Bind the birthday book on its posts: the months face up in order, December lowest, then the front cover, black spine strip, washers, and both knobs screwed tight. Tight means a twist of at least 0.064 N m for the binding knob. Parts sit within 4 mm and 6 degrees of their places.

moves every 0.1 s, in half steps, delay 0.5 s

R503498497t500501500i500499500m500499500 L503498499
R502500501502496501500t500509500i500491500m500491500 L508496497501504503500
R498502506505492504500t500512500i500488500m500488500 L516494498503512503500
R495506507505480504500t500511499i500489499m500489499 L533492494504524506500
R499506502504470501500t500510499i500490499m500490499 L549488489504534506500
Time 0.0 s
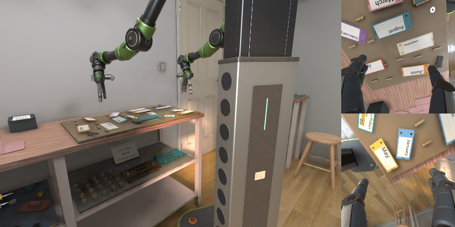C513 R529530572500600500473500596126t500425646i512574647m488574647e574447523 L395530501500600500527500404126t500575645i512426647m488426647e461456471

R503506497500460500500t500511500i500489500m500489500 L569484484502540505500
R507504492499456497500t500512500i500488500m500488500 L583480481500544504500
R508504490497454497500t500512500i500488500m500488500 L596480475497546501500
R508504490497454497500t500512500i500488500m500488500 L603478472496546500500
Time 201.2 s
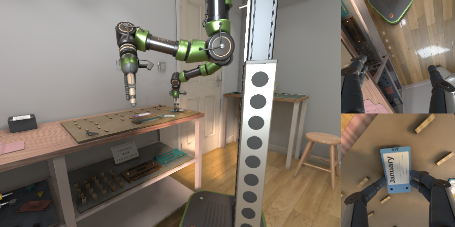C513 R506563574500600500508500400050t500466645i512533647m488533646e579475520 L462519400500600500527500404126t500575645i512426647m488426647e543475420

Rt500500501i500494500m500495500
Rt500499500i500494500m500499500
Ri500494500m500501500
Rt500502500i500498500m500499500
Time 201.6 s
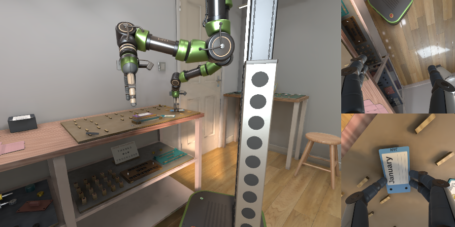C513 R506563574500600500508500400043t500470645i512529647m488529646e579475520 L462518400500600500527500404126t500575645i512426647m488426647e543475420

Rt500505499i500497498m500497499
hold
Ri500496499
R502494501
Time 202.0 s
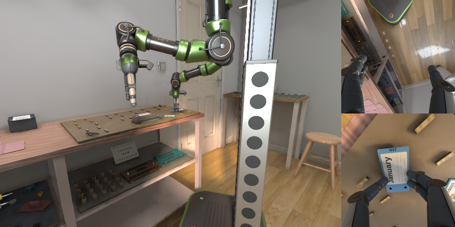C513 R506562574500600500508500400039t500470646i512525647m488526647e579475520 L462519400500600500527500404126t500575645i512426647m488426647e543475420

R503488499
R503482499i500496499
R501478498
R500476500
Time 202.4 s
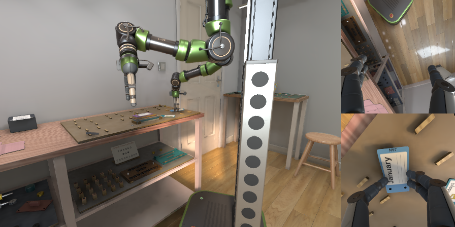C513 R506563574500600500508500400039t500470646i512526646m488526646e579475520 L462519400500600500527500404126t500575645i512426647m488426647e543475420

R502476501
R502484501
hold
R503496499
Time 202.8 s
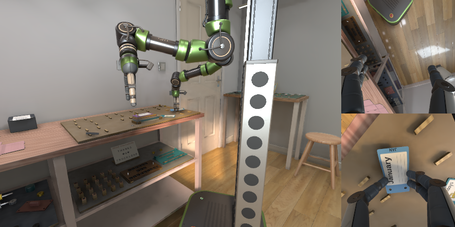C513 R506561574500600500508500400039t500470646i512526647m488526646e580475519 L462519400500600500527500404126t500575645i512426647m488426647e543475420

hold
hold
R499478497500496500500
R495456491500492500500
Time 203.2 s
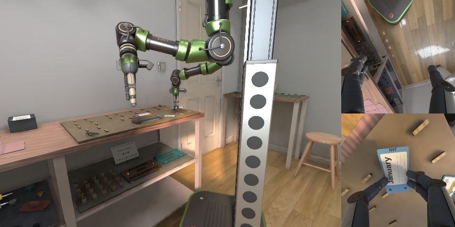C513 R506557574500600500508500400039t500470646i512526647m488526646e581475519 L462518400500600500527500404126t500575645i512426647m488426647e543475420

R481438471497486501500
R465436447497482501500
R446452425497478501500
R433472407497476501500
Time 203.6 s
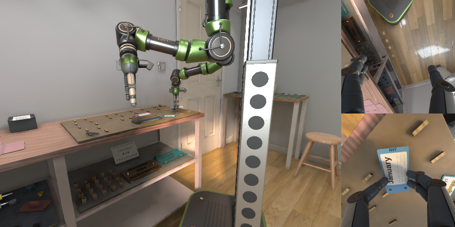C513 R506557574500600500508500400039t500470646i512526647m488526646e581475519 L462518400500600500527500404126t500575645i512426647m488426647e543475420

R426490400497476503500
R424496397495476502500
R426500398495478502500
R424500397495478502500
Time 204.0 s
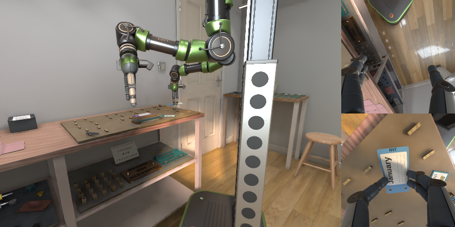C513 R503548570500600499515499401039t500470646i512526647m488526646e583475518 L462518400500600500527500404126t500575645i512426647m488426647e543475420

R427500396497476503500
R427498396497476503500
R427498396497476503500
R424498397497476503500
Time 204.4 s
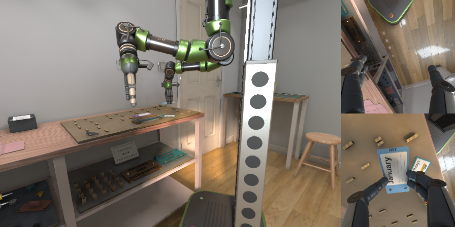C513 R491545554499600498529498404039t500470646i512526647m488526646e580475522 L462519400500600500527500404126t500575645i512426647m488426647e543475420

R424498397497476503500
R426498398495476502500
R429500403495478502500
R435502410497480503500
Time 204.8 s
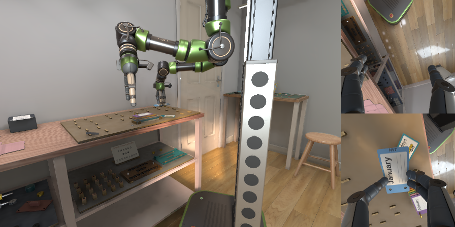C513 R476545534498600496544497410039t500470646i512526647m488526646e568476524 L462518400500600500527500404126t500575645i512426647m488426647e543475420

R449506428497484503500
R464512449499488504500
R482514474
R494510489
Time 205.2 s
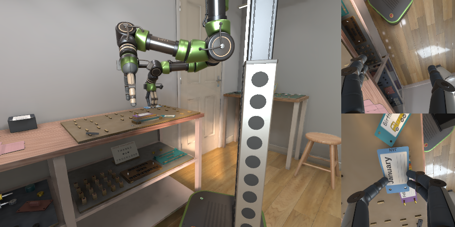C513 R462545516498600494556496417039t500470646i512526647m488526646e555474520 L462519400500600500527500404126t500575645i512426647m488426647e543475420

R501506498
hold
hold
hold
